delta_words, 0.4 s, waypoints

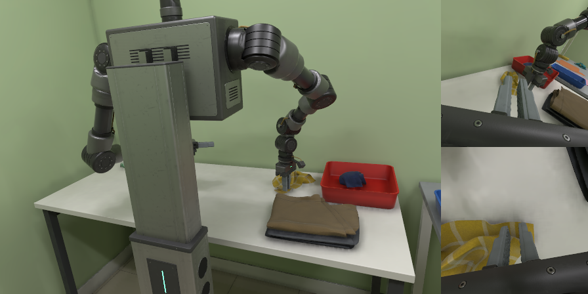R 252 614 1273, -1 100 0, -63 0 -78, 15. L -75 407 1351, 98 7 18, 18 -14 -97, 10. Base. Camera 636, -2 30 95, 100 8 0

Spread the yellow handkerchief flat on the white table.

R left 1 down 10 near 1 open 16 L right 0 open 1 B500500500
